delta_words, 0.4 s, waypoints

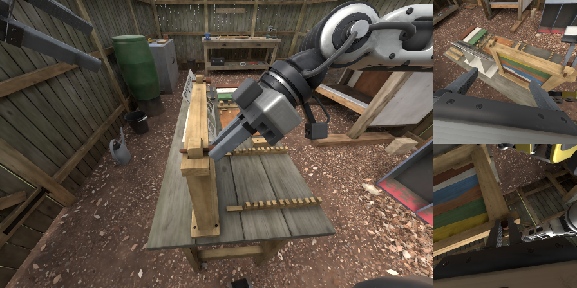R 1 171 181, -69 70 -17, 6 -18 -98, 15. L -222 33 299, 56 61 55, 45 33 -83, 110. Base. Head -11 41. Camera 516, 0 66 75, 100 0 0

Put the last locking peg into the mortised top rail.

R open 25 L right 0 B500500500
